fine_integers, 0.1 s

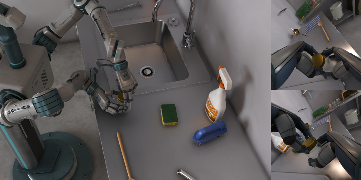R 512 0 45, 90 29 -33, 31 -95 1, 56, tips 15 12 122, 21 83 123, 4 84 123, -12 84 119, -28 80 106. L 514 1 87, -1 0 -100, -64 77 1, 46, tips 14 -17 122, 24 -78 123, 6 -78 123, -8 -29 70, -16 -30 60. Camera 711 -818 1221, -11 60 -79, 98 20 2
51237,25,4514,-23981,-3882,-16975,5634,1536,1221,12248,2131,8335,12311,413,8375,12314,-1171,8366,11915,-2782,8014,10632,51430,85,8718,10648,-29517,-100,4597,1388,-1700,12178,2425,-7833,12308,624,-7761,12308,-834,-2898,7040,-1621,-3049,6034

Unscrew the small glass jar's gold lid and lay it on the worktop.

51260,-34,4226,-24003,-3828,-16907,4176,1477,4301,11351,2007,6821,12225,405,7075,12115,-1203,7817,11964,-2785,8019,10631,51452,85,8597,17352,-26128,-84,3096,1755,-4623,11271,2254,-6345,12124,570,-5823,11782,-834,-2798,6640,-1568,-3111,5895
